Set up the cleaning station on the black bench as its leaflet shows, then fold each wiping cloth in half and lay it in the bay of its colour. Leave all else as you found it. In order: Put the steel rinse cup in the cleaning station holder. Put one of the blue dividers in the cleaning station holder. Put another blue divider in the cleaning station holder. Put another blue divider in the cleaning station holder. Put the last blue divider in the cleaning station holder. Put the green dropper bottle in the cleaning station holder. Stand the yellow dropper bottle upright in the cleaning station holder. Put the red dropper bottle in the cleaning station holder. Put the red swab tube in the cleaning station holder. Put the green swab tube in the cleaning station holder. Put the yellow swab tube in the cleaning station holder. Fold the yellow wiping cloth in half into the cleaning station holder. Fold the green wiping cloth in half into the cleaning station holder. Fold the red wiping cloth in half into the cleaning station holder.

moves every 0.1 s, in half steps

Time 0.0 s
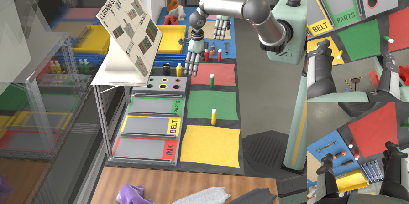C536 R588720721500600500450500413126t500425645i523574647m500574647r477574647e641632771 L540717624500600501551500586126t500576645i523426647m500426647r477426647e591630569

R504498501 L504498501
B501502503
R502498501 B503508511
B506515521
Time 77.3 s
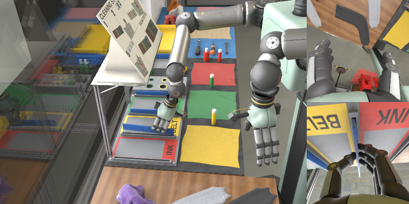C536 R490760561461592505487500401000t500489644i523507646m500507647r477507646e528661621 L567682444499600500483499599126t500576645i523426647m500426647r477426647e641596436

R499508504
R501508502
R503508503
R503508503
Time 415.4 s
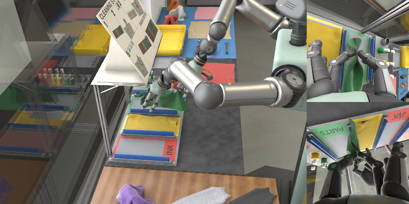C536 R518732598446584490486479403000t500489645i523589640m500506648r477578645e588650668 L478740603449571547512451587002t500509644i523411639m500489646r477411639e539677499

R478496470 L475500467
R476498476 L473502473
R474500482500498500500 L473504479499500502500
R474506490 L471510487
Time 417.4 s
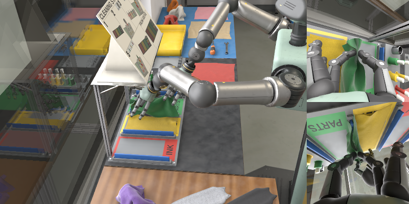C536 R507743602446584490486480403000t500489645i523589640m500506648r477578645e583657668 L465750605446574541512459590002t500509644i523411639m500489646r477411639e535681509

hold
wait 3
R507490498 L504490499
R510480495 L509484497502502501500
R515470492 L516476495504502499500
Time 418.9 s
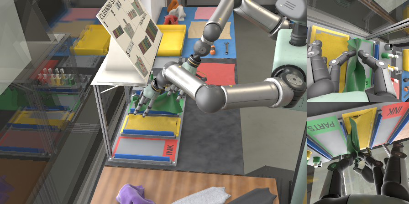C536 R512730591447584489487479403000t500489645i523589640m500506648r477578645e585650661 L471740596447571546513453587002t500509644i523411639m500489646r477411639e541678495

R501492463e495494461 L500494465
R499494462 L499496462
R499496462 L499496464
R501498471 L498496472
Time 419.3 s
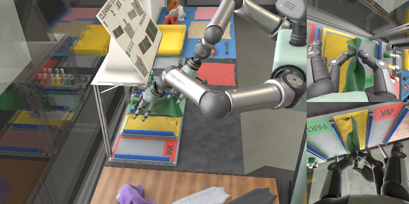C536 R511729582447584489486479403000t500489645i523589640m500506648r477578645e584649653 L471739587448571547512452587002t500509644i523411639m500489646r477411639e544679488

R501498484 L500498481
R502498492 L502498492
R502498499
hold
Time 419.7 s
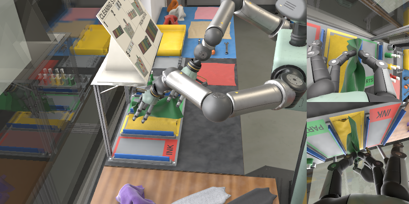C536 R511729580447584489486479403000t500489645i523589640m500506648r477578645e583650650 L470739585448571547512452587002t500509644i523411639m500489646r477411639e545679486

hold
hold
hold
hold
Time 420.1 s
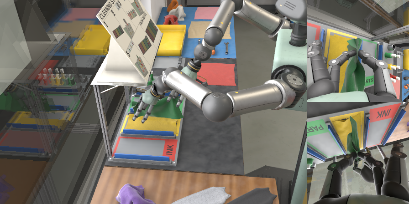C536 R511729580447584489486479403000t500489645i523589640m500506648r477578645e583650650 L470739585448571547512452587002t500509644i523411639m500489646r477411639e545679486

hold
hold
hold
hold
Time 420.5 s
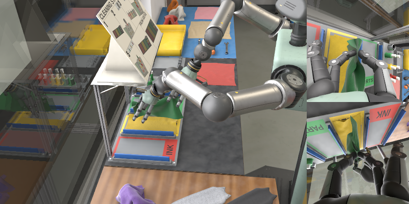C536 R511729580447584489487479403000t500489645i523589640m500506648r477578645e583650650 L470739585448571547512452587002t500509644i523411639m500489646r477411639e545679486

hold
R496504505 L497502503
R491510510 L491508508501500502500
R486518512 L486514512
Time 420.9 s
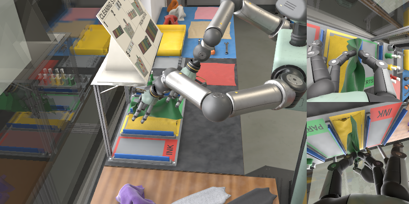C536 R510730581446584489487479403000t500489645i523589640m500506648r477578645e583651651 L469740585447571547513452587002t500509644i523411639m500489646r477411639e544680487

R483522516500502500500 L483516516501498502500
R484522518 L485516516
R485520521 L486514519499500502500
R492516525 L493514523498500501500
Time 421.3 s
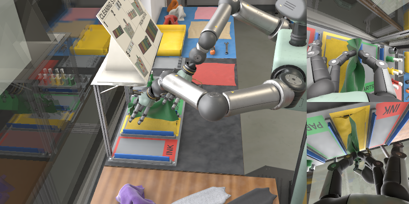C536 R506735584447584490486479403000t500489645i523589640m500506648r477578645e581654652 L465744589446570547513452587002t500509644i523411639m500489646r477411639e542682491

R497514530 L498512527495500503500
R503510532 L501508530495500503500
R506508535e504502526 L503508532496500501500
R508510536e504500526 L505510533494500500500
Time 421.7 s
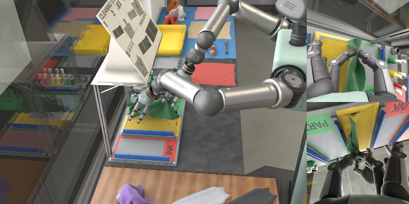C536 R505738591447584490486479403000t500489645i523589640m500506648r477578645e581655658 L464747595446571545513455588002t500509644i523411639m500489646r477411639e539682498

R506510535 L507510531492500500500
R506512533 L507508531491500501500
R508514534 L505508531491500501500
R506514533 L506508529489500501500
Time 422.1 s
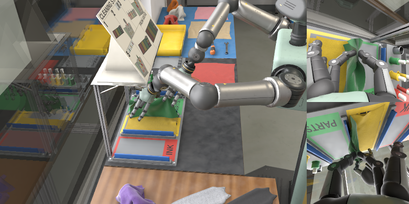C536 R506741599447584490486479403000t500489645i523589640m500506648r477578645e582656665 L465750602445574540513460591002t500509644i523411639m500489646r477411639e536681506

R506516533 L508508530489500503500
R506516533 L506508529489500503500
R507518531 L506508527487500502500e492492554
R506518533502500501500 L506508527487500502500e493490556
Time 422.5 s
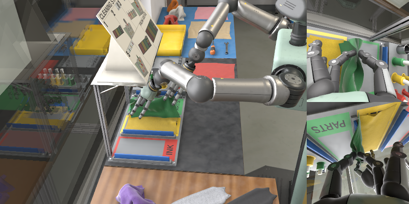C536 R507746606447584490486479403000t500489645i523589640m500506648r477578645e584659671 L466752608444576533514469594002t500509644i523411639m500489646r477411639e534679517

R507518531 L506506527487500502500
R507518531 L507506525487500502500
R505518531502500501500 L506506523487500502500
R505514525e503504509 L505504518489500503500
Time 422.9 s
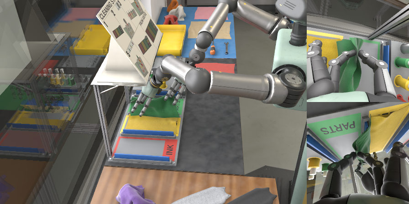C536 R508750613446584491486480403000t500489645i523589640m500506648r477578645e585661676 L466754613443578526514479597002t500509644i523411639m500489646r477411639e533678527

R506508514 L506502514491500501500
R504502507
hold
hold
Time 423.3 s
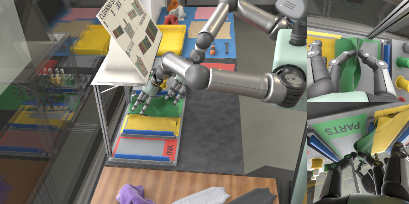C536 R509752615446584491486480403000t500489645i523589640m500506648r477578645e585661677 L467755615443579523514483597002t500509644i523411639m500489646r477411639e533677531

hold
hold
hold
R503500505 L503498505496500501500
R503504509502500499500 L504500507490500499500
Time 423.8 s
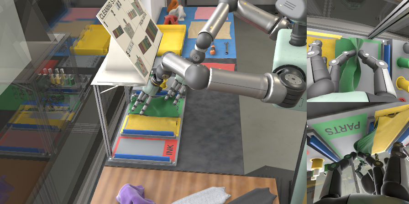C536 R509752615447584491486481403000t500489645i523589640m500506648r477578645e585661677 L467755615443579521514485598002t500509644i523411639m500489646r477411639e533677532

R504510516 L504502514485500500500
R503512518 L504502516481498500500
R505512518502498501500 L504504516479498502500
R505514518 L505504516480500502500
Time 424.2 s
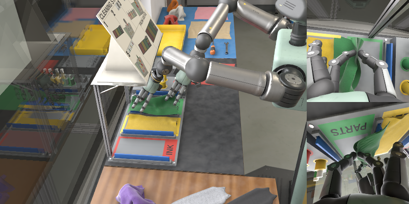C536 R509755619447584492486482403000t500489645i523589640m500506648r477578645e586662679 L467756618442581509514499599002t500508644i523411639m500489646r477411639e535676544

R505514518502500501500 L504504516481500500500
R505514518502500499500 L504504516481500500500
R505512518502500499500 L504508516482500499500
R505512518504500501500 L504510514482500499500
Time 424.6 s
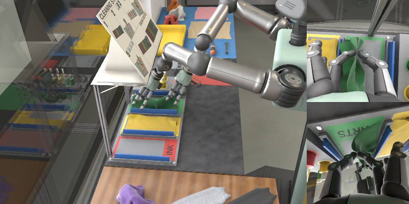C536 R510758623447585494486484402000t500489645i523589640m500506648r477578645e586664682 L467758622443582498514512598002t500508644i523411639m500489646r477411639e538678558

R505512518504500501500 L504508514483500501500
R505512518502500499500 L504506514483498501500
R504508514502500499500 L505504512487498500500
R503504509 L504502507492500500500
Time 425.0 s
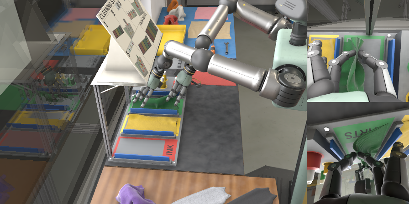C536 R511761627448585495486486402000t500489645i523589640m500506648r477578645e587665683 L468760625443581488513523596001t500508644i523411639m500489646r477411639e542681570

R501502502
hold
hold
L502498499
hold
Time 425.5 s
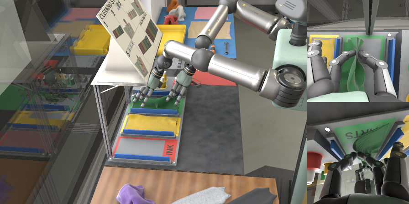C536 R510761627448585495486486402000t500489645i523589640m500506648r477578645e587665684 L468760625443581488513524596001t500508644i523411639m500489646r477411639e543682572

hold
L503498497
L502498494
hold
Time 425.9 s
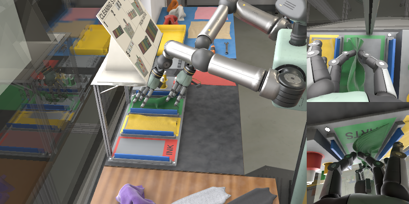C536 R510761627448585495486486402000t500489645i523589640m500506648r477578645e587665684 L468760624443581488513524596001t500508644i523411639m500489646r477411639e543682572

hold
hold
R504500499502500501500 L503500503
R506502502504500501500 L502502507
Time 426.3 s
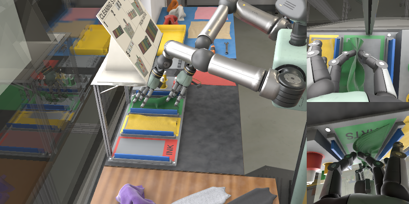C536 R511761627448585496486487402000t500489645i523589640m500506648r477578645e587665683 L468760625443581488513524596001t500508644i523411639m500489646r477411639e543682572

R505504504506500500500 L501502509498500499500
R505502504 L500500508
R504500501502502501500 L501500504
hold
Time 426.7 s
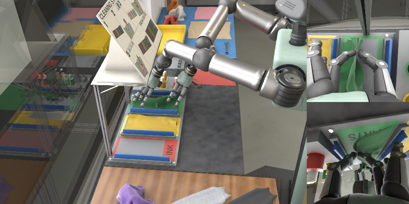C536 R511762628448585499486490402000t500489645i523589640m500506648r477578645e586665682 L468761627444582487513525596001t500508644i523411639m500489646r477411639e545684575

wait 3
L502498499
Rt500508497i500501499m500487494r500502499 Lt500499500i500499499m500502499r500498499
Rt500500498i500504497m500498497r500511495 Lt500505500i500494496m500498500r500493496
Rt500492499i500512491m500510498r500517490 Lt500511501i500489492m500493501r500488492
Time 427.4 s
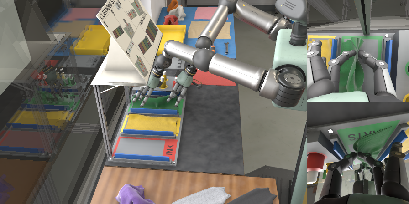C536 R511762628448585499486490402000t500488645i523588641m500506647r477582643e586665682 L468761627444582487513525596003t500509644i523409638m500489646r477408637e545684576

Rt500490500m500514499r500517489 Lt500513501i500488491m500491501r500489492
Rt500490500i500509493m500514500r500513491 Lm500493501r500494495
Rt500494500m500508501r500509493 Lt500505500r500497497
Ri500504496r500505496
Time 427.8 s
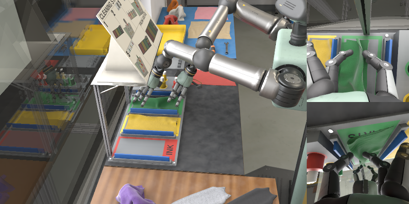C536 R511762628448585499486490402023t500479645i523599632m500520646r477601631e586665682 L468761627444582487513525596022t500521645i523398630m500480647r477398629e545684576

Rt500499500r500502498
L502498499r500497497
Ri500504496 L502498501
R502496501i500504496e499494496 L503498503502502501500
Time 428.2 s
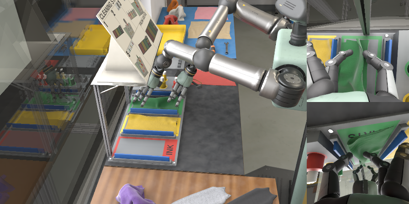C536 R511762628448585499486490402025t500478645i523599632m500520647r477601631e586665682 L467761627444582487513525596023t500521645i523398629m500480647r477400631e545684576

R503492503r500503497e502494499 L504498507504502501500
R503490503 L505494510506500502500
R503488505 L505492512506500500500
R502486507 L504490514506500500500
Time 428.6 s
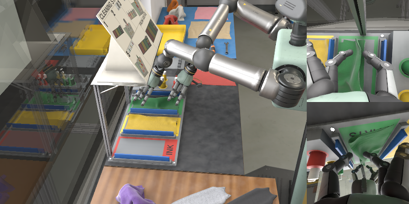C536 R511760629448585499486490402025t500478645i523599633m500520647r477601631e587663683 L468760630443582490514521597023t500521645i523398629m500480647r477399631e545683575

R504488507i500504496 L504490514507500498500
R505492506 L503492509507500498500
hold
hold
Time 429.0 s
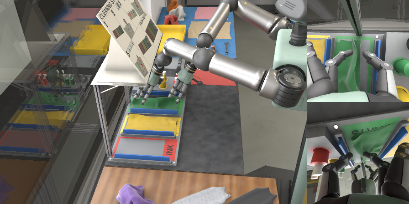C536 R512759631448585499486490402025t500478645i523598633m500520647r477601631e588662684 L468759632444583494514517597023t500521645i523398629m500480647r477399631e545683575

R501498498i500504496
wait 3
Ri500504496 L501496496
hold
hold
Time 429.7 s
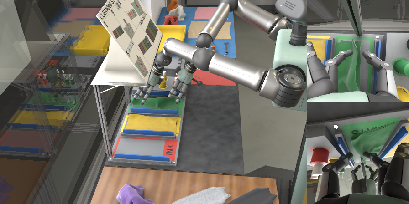C536 R512759631448585499486490402025t500478645i523598633m500520647r477601631e588662684 L468759632444583494514517597023t500521645i523398629m500480647r477399631e545683575

hold
R505492497i500504496 L502496492t500504500m500497500
R507486496 L504492487501500502500t500507500m500493500
R512480493501498498500 L503486482503500505500t500510500m500490500
R515476492 L502484480t500511500m500489500
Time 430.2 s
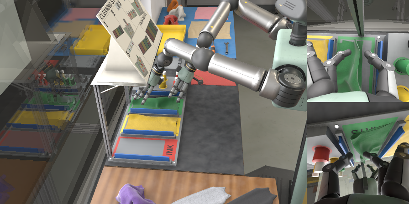C536 R513756630448585498486490401025t500478645i523598633m500520647r477601631e589661684 L468757630442582494514517598035t500527645i523398629m500474647r477399631e543681571

R515476492i500504496 L501486477503500503500t500512500m500489500
R515478492501500498500 L501488475503500503500t500512500m500489500
R515480492 L501490475t500513500m500488500
R517480493501500498500 L499492477501502502500t500513500m500488500
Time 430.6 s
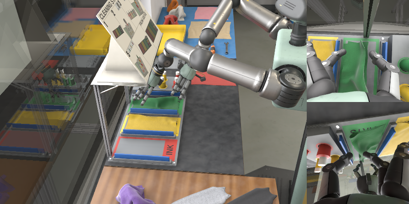C536 R516752628449586498486490401025t500478645i523597634m500520647r477601631e591658684 L468755625441581496514515598062t500540645i523398629m500461647r477399631e540677564

R518482495 L495494475t500513500m500488500
R518482495501500498500i500504496e507484498 L496496474499500502500t500512500m500488500
R518484495 L496498474t500512500m500488500
R520486496501500498500 L494498473t500513500m500489500
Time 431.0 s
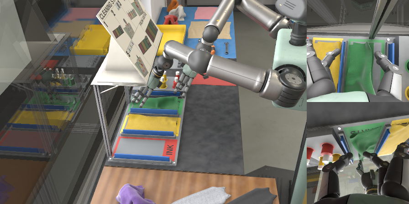C536 R520748628450587499486490401025t500478645i523597634m500520647r477601631e593654684 L466754620440580496514515598091t500554645i523398629m500446647r477399631e538676558

R520488498501500496500 L492500472498500501500t500511500m500491500
R520486498i500504497 L492500472m500495499
R520486496 L492500472498500501500
R520486496502498499500 L492500472t500501499
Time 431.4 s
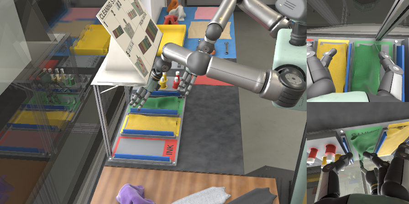C536 R524746627452587499486491401025t500478645i523599633m500520647r477601631e594652684 L464755614439579495514517598108t500564645i523398629m500438647r477399631e537675554

R520488498503500497500i500504496 L492502472
R520488496501500496500 L492500472498500501500
R520486496i500504497 L492500472t500501500
R520486498501500498500i500502498 L493500475
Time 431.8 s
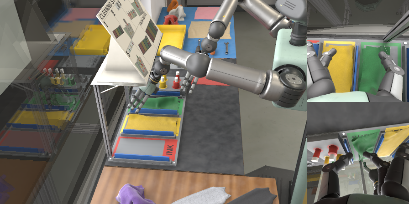C536 R528743626453588500486492401025t500478645i523600632m500520647r477601631e596650684 L462755608439579494514518597109t500564645i523398629m500437646r477399631e536675550

R515490498i500503497 L496500480499500502500
R511492497 L496500484
hold
hold
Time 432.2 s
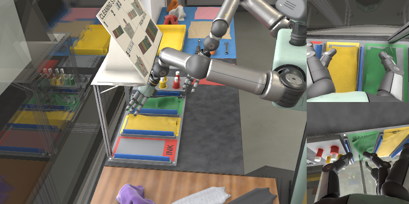C536 R530742626454589500486493401025t500478645i523602629m500520647r477601631e597649684 L460755605438578494514519597110t500565645i523398629m500437646r477399631e535675547

hold
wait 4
L502500501
L501504502498500499500
L500508500
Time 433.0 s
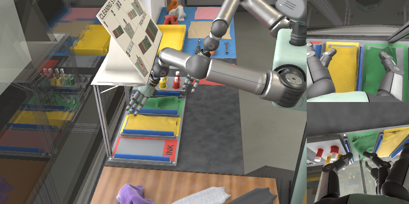C536 R530742626454589500486493401025t500478645i523603629m500520647r477601631e597649684 L460756605438578493514519597110t500565645i523398629m500437646r477399631e536675548

L498510499
L498508499
L499508502
L499508502
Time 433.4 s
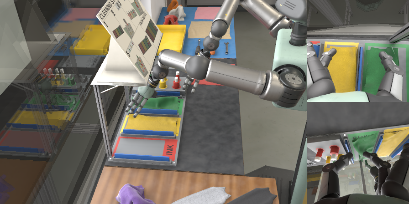C536 R530742626454589500486493401025t500478645i523603629m500520647r477601631e597649684 L460759605438578493514520597110t500565645i523398629m500437646r477399631e535677549

L500508500
L498508499
L498510499
L500510500
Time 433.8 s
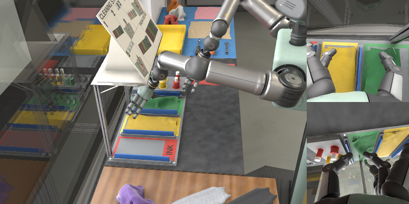C536 R530742626454589500486493401025t500478645i523603629m500520647r477601631e597649684 L459761606438578493514520597110t500565645i523398629m500437646r477399631e535679550

L500508500
L500504500
hold
hold
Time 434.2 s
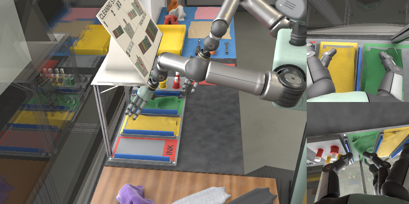C536 R530742626454589500486493401025t500478645i523603629m500520647r477601631e597649684 L459763606438578493514520597110t500565645i523398629m500437646r477399631e535680550

hold
L502498501
L502498507
L501498511
L501498511
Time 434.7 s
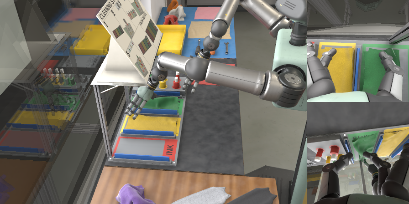C536 R530742626454589500486493401025t500478645i523603629m500520647r477601631e597649684 L458762608438578493514520597110t500565645i523398629m500437646r477399631e535680552

L503500509
L505500510
L505498510
L503498509
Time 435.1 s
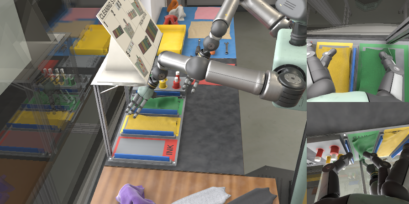C536 R530742626454589500486493401025t500478645i523603629m500520647r477601631e597649684 L459763610438578493514520597110t500565645i523398629m500437646r477399631e536681554

L503498511
L503498511
L503498509
L503500509
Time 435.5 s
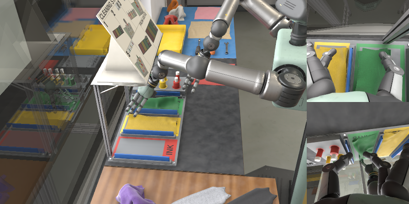C536 R530742626454589500486493401025t500478645i523603629m500520647r477601631e597649684 L459763613438578493514520597110t500565645i523398629m500437646r477399631e537681557

L505500510
L503498509
L503498509
L503500509
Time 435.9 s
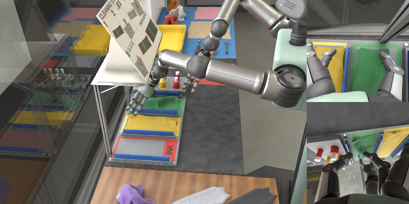C536 R530742626454589500486493401025t500478645i523603629m500520647r477601631e597649684 L459763615438578493514520597110t500565645i523398629m500437646r477399631e537682559

L504502507
L503502503
L502502501
L502504499
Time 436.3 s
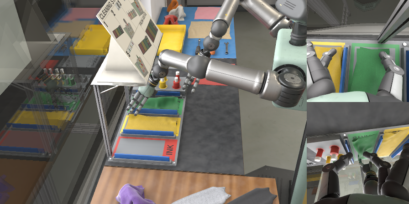C536 R530742626454589500486493401025t500478645i523603629m500520647r477601631e597649684 L459764616438578493514520597110t500565645i523398629m500437646r477399631e538683560

hold
hold
L502498499
L505488497t500499500
